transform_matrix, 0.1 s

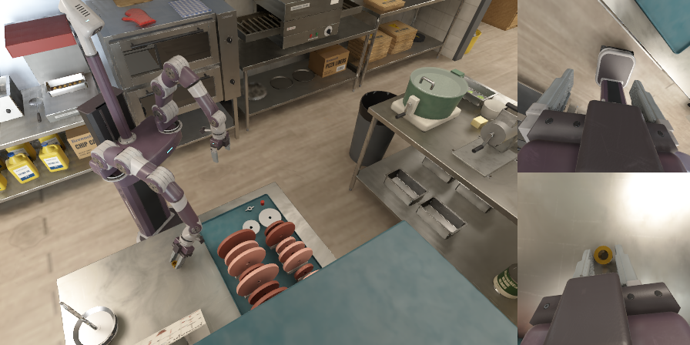R 458 -320 27, -17 -61 -78, -97 26 1, 37. L 397 187 288, 0 0 -100, 0 -100 0, 94. Base. Camera 1130 -683 1398, -34 57 -75, 86 51 0
right matrix: -0.195 -0.966 -0.167 0.458 -0.752 0.257 -0.607 -0.320 0.629 0.007 -0.777 0.027; gripper: 0.037
left matrix: 1.000 0.000 -0.002 0.397 0.000 -1.000 0.000 0.187 -0.002 0.000 -1.000 0.288; gripper: 0.094
base: 0.000 0.000 0.000

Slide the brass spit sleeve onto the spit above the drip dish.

right matrix: -0.196 -0.967 -0.164 0.459 -0.753 0.256 -0.606 -0.320 0.628 0.005 -0.778 0.025
